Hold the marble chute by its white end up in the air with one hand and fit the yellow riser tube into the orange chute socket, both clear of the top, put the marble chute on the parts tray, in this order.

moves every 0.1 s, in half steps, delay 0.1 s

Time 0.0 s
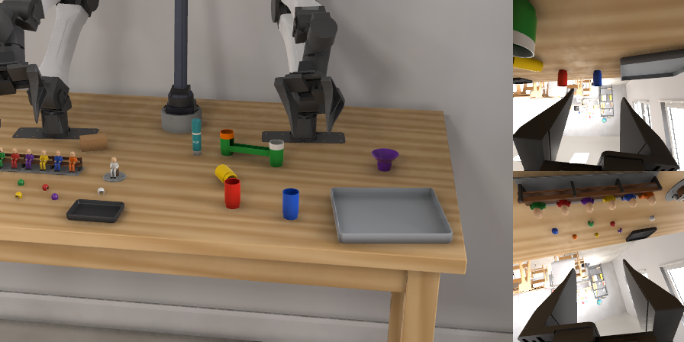C524 R377659673510565425599496510075 L533661668483558420590476463075

hold
R511494487503498499500 L492502503506500502500
R530484469507494498500 L480506507517502505500
R555472447512492496500 L466508515529502507500
R579462430516492498500 L454514525543502511500
R598464427518492498500 L450522534555500509500
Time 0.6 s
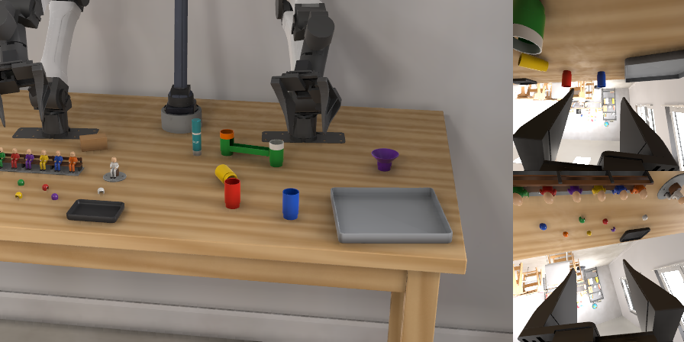C524 R382656667515568428599495516075 L529661667479562424589480459075

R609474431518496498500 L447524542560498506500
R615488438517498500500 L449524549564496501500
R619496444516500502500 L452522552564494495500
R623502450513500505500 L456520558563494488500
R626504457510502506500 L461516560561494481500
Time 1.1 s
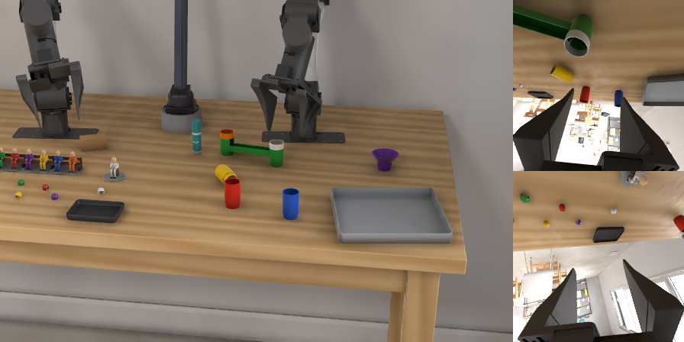C524 R406652654523574436596493527075 L517663671474582449587497451075

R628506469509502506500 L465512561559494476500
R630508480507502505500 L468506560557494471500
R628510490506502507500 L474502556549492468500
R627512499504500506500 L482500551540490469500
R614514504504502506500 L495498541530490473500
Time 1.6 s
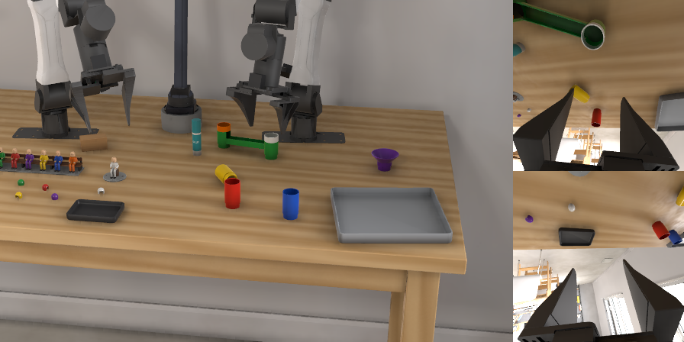C524 R434652649525577441594494532075 L508665678484596478586502448075

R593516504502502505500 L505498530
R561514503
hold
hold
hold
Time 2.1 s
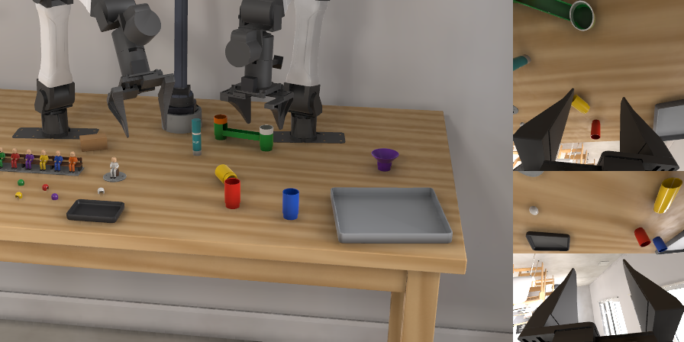C524 R450654650525577442594496534075 L507665683493599487587500451075

R499504502 L502498507
R519510505506502502500 L496494526498498499500
R545518511511498500500 L488488551494498500500
R574530520518494498500 L486486585487498501500
R595542533525492497500 L487486609484494502500
